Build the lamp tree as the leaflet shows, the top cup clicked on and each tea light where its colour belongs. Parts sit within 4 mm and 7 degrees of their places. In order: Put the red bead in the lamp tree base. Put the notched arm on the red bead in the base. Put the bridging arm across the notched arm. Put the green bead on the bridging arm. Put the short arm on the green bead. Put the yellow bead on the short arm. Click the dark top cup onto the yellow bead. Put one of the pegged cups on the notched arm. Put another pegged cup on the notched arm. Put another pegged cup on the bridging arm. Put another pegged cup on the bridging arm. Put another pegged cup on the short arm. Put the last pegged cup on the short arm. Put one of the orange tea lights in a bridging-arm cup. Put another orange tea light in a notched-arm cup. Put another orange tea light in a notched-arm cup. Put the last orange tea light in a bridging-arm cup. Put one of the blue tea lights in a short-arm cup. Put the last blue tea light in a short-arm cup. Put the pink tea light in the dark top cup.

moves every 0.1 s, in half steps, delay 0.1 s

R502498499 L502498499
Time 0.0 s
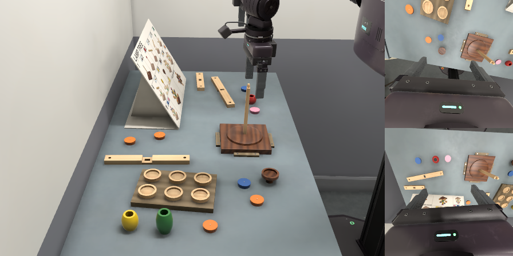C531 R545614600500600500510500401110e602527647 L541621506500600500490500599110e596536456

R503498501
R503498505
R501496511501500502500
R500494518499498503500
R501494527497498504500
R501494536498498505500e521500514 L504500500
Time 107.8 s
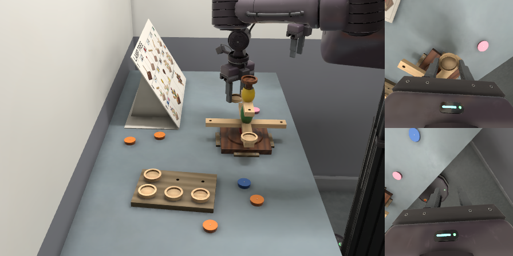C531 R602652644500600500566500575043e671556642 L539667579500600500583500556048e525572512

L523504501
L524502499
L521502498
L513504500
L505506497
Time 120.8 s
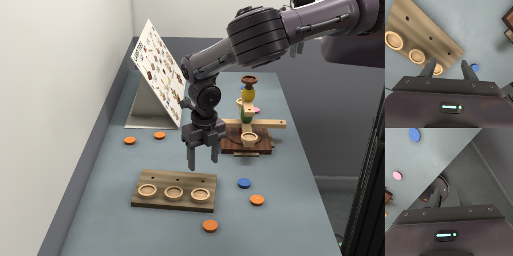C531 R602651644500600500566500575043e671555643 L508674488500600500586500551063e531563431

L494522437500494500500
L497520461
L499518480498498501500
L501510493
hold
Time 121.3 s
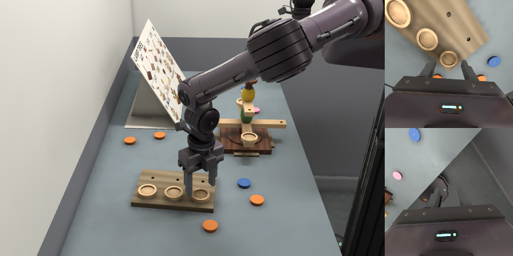C531 R602651644500600500566500575043e671556642 L506680473500600500583500555063e538565424

hold
hold
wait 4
L501498502
hold
hold
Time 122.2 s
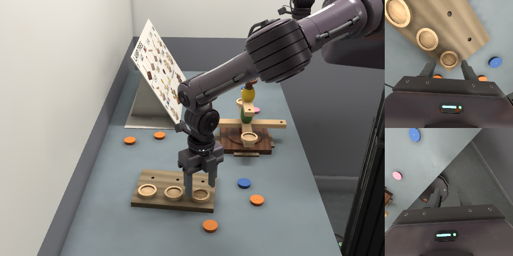C531 R602651644500600500566500575043e671556642 L506681474500600500583500555063e537565424

hold
L502514499
L502526499
L502526499
L502520499502500499475
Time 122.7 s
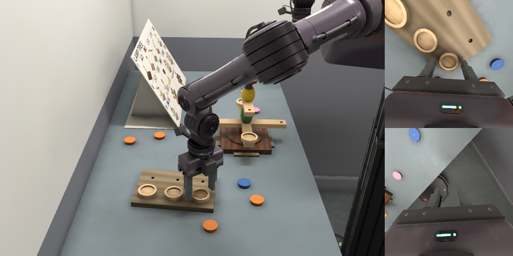C531 R602651644500600500566500575043e671556642 L506684474500600500583500555063e536566425

L502512499
hold
hold
hold
hold
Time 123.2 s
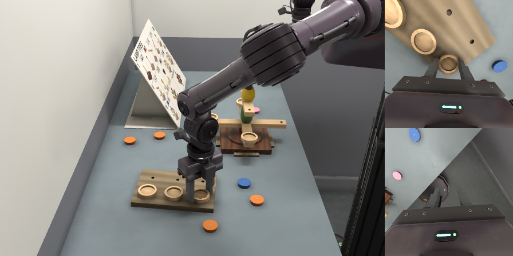C531 R602651644500600500566500575043e671556642 L506687474500600500583499555048e536567426

L502496499
L504478500
L510460506
L538454525500504500500
L570456547498508501500
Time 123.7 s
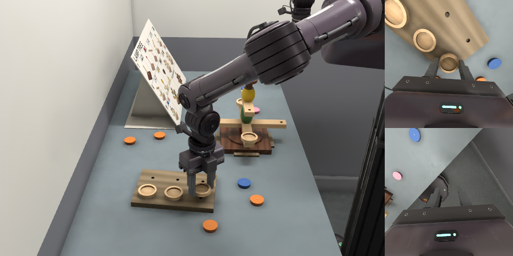C531 R602651644500600500566500575043e671556642 L508681475500600500583499555048e537566425

L588462560498510501500
L595468565500512500500
L598474566502512499500
L599476568502512499500
L596476572499512498500e447510562
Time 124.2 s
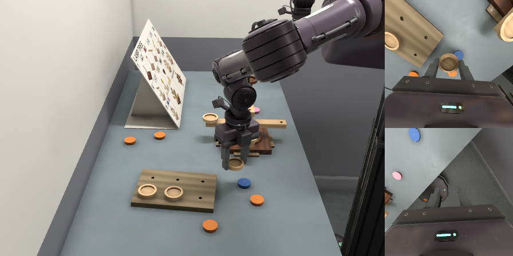C531 R602651644500600500566500575043e671556643 L533672492500600500589500546048e536566426

L594474572499512498500e438508589
L590472577500514500500e436512606
L585472580500514500500e442518625
L579468585500516500500e451516648
L570464594502518499500e461480667
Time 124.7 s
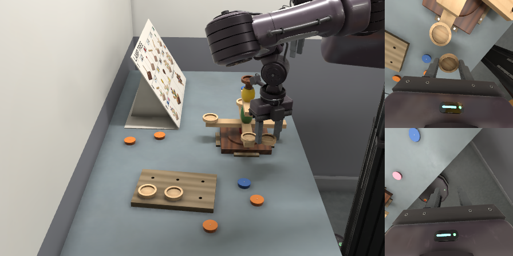C531 R602651644500600500566500575043e670556643 L557664513500600500594500535048e520569452

L556460599502520499500e480444673
L539458601500520500500e500432656
L522460602499522498500e514440617
L505468599501522497500e520458586
L494496580502518499500
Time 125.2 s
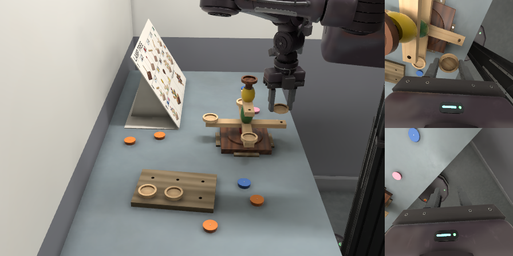C531 R602652645500600500566500575043e670556643 L568654541500600500599500516048e517557494

L492528558503514501500
L495550534
L499556516500504500500
L500548504
L501532497
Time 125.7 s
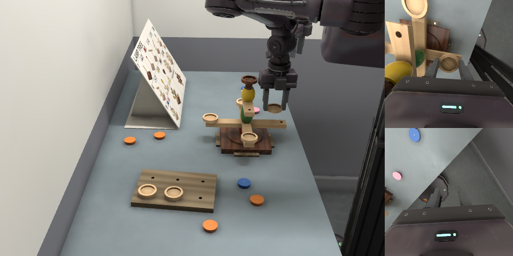C531 R602652644500600500566500575043e670556643 L567664553500600499600500506048e521561505

L500514496
hold
hold
hold
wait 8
L511502494
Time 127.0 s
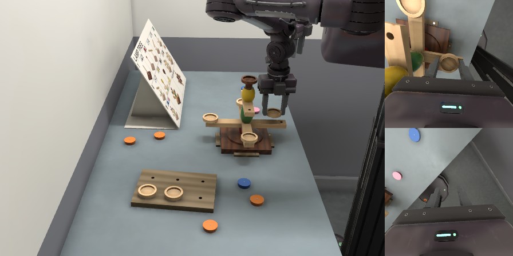C531 R602652644500600500566500575043e670556643 L567667553500600500600500506048e521564506

L520502492
L522502491
L522502491
L522504491
L520504492
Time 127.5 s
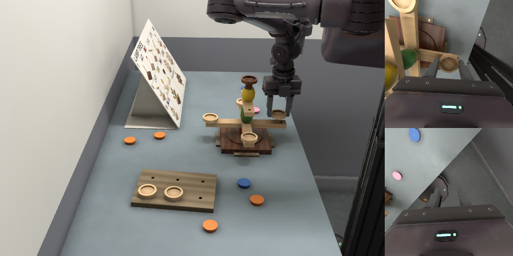C531 R602652644500600500566500575043e670556643 L571667552500600500600500506048e522565507

L512504494
L504506495e504498507
L503508496
L502506499
L501504497
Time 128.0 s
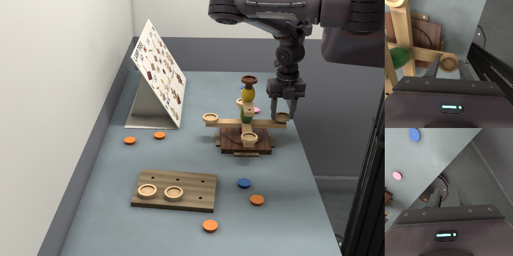C531 R602651644500600500566500575043e670555643 L573669551500600500600500506048e523566509

L499502498
hold
L501502497
hold
hold
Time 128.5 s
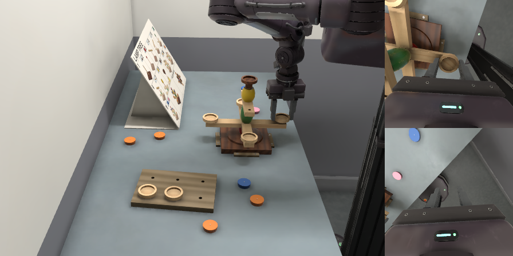C531 R602652644500600500566500575043e670555643 L573670551500600500600500506048e523567509

hold
L499488498
L496478500
L484482504
L472490508
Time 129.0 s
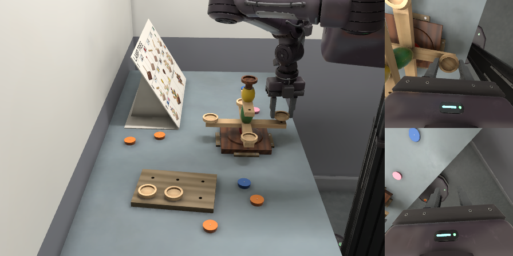C531 R602652644500600500566500575043e670555643 L572668551500600500600500506048e523566508

L471494509
L479498507
hold
L499498498
hold
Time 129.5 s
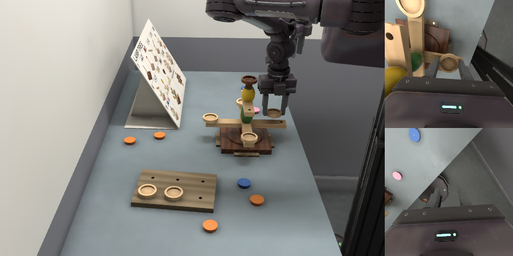C531 R602652644500600500566500575043e670555643 L567667553500600500600500506048e521564506

hold
hold
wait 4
L511502494
L518504491
L522504491
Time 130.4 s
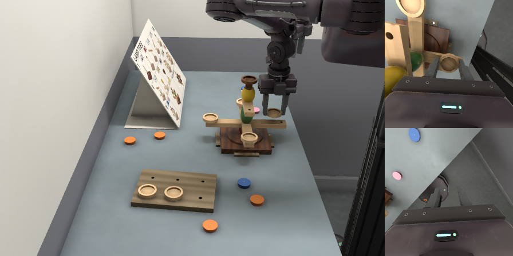C531 R602652644500600500566500575043e670555643 L567667553500600500600500506048e521564506

L522502491
L522502491
L520504492
L512506494
L504508495
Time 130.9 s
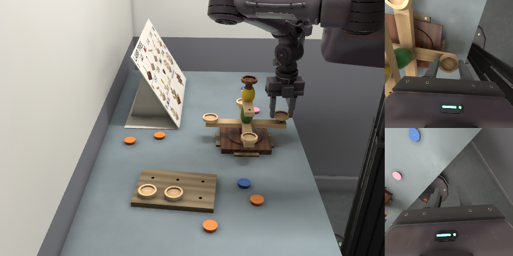C531 R602652644500600500566500575043e670555643 L573668551500600500600500506048e523566508

L501508497
L499506498
L501502497
hold
hold
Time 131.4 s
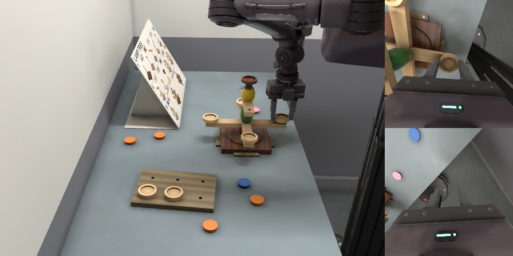C531 R602652644500600500566500575043e670555643 L573670551500600500600500506048e523568508

L502500499
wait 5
L499500498
L501500497
hold
L503500496
hold
hold
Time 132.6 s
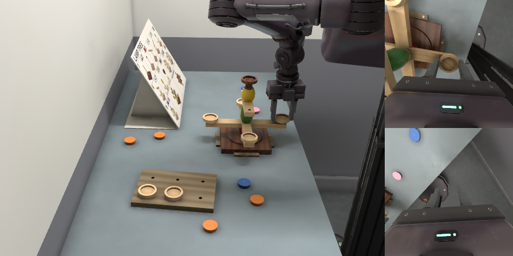C531 R602652644500600500566500575043e670555643 L573670551500600500600500506048e523568509

L502504499e500496504
L500510500503500501515
hold
hold
hold
hold
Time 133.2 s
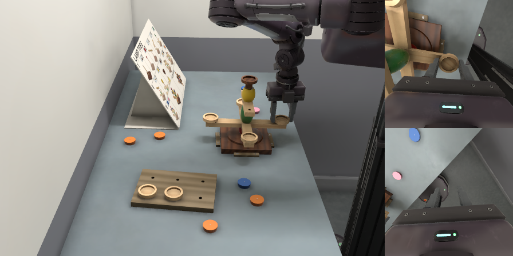C531 R602652644500600500566500575043e670556643 L573672551500600501600500506048e523568509

hold
hold
hold
L502480495
L499460489500498500500
L492458459500490500500
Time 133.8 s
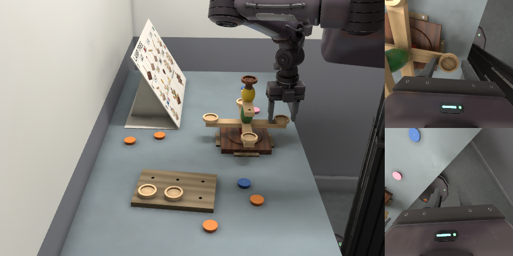C531 R602652644500600500566500575043e670556643 L573670551500600501600500506063e523567508

L483468425500484500500
L470482400500480500500e472476408
L456494390500476500500e475476384
L442498393500476500500e485476363
L428500402500480500500e498476354
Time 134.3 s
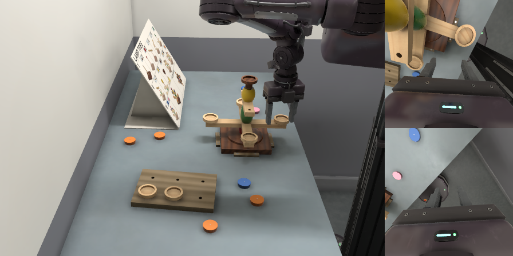C531 R602652644500600500566500575043e670556643 L566663531500600501598500522063e516561487

L420500411500482500500
L412500418500484500500e536498344
L406500423500486500500e552518349
L401500423498486501500e555512381
L398500427498486501500e550496415
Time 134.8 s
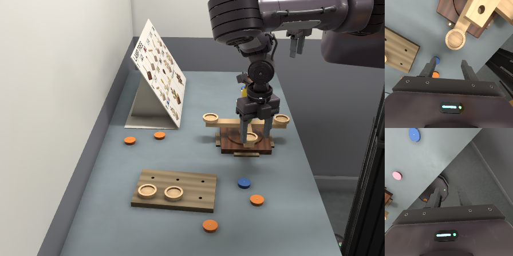C531 R602652644500600500566500575043e670556643 L543663508500600501593499538063e523558445

L396500435500488500500e541496440
L395502438500490500500e536508452
L393504438499490503500
L397512437498490501500
L399518440500490500500
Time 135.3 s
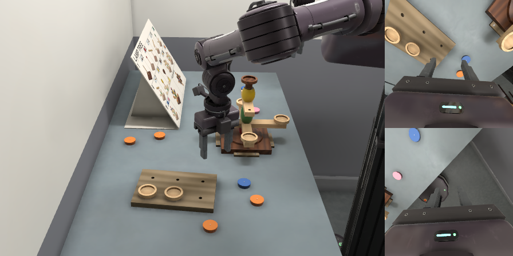C531 R602651644500600500566500575043e670555643 L514664490500600501588500548063e534559428

L409530446501490502500
L421542453499492503500
L446550465498494501500
L467552481
L486544491501498502500e487514518
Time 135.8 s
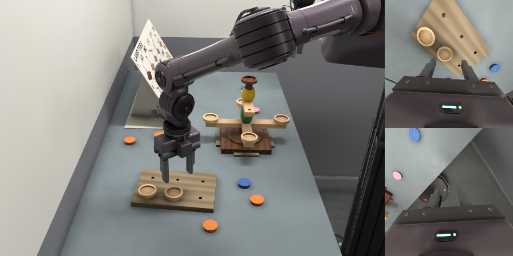C531 R602651644500600500566500575043e670555643 L490674476500600500584500555063e532562431

L498530496
L502512499
hold
L503500501
hold
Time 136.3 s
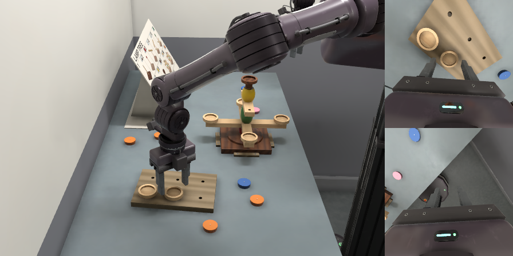C531 R602651644500600500566500575043e671556642 L488681475500600501583500556063e530565433

hold
hold
L502512499
L502526499e496526509
L504528498e496528509
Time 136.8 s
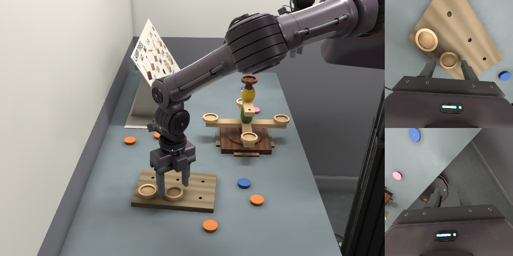C531 R602651644500600500566500575043e671556642 L488683476500600501583500555063e529565434

L504522498500500500475e496518509
L502512499
hold
hold
hold
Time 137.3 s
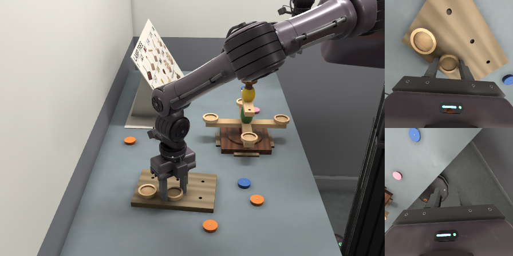C531 R602651644500600500566500575043e671556643 L489687476500600500583500556048e529569435

L502498499
L502494499
L504476503500502500500
L512456510500506500500
L537440532500522500500
L563434555500538500500
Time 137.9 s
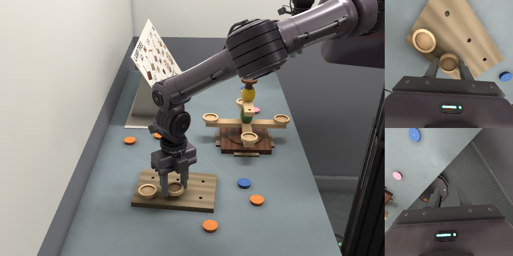C531 R602651644500600500566500575043e671556643 L490682477500600501584500554048e530567433

L578434572500546500500
L584438578499548498500e487474514
L585442580499552498500e477476525
L585444580499552498500e476478535
L586446579500552500500e471478544
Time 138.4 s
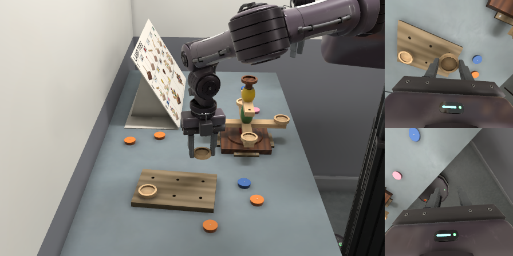C531 R602651644500600500566500575043e671556643 L510665496500600500599500514048e529560433

L586448579500552500500e465478559
L587448581500552500500e462476574
L587450581500552500500
L586458577499550498500e466472599
L579464574501548497500e476458605
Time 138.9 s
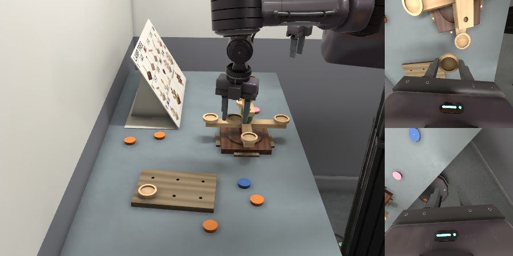C531 R602651644500600500566500575043e671556643 L534650518499600500594501465048e520554451

L569476563502540499500e485466596
L556492547502532499500
L535508529502520499500
L515518512500510500500
L505514502500504500500
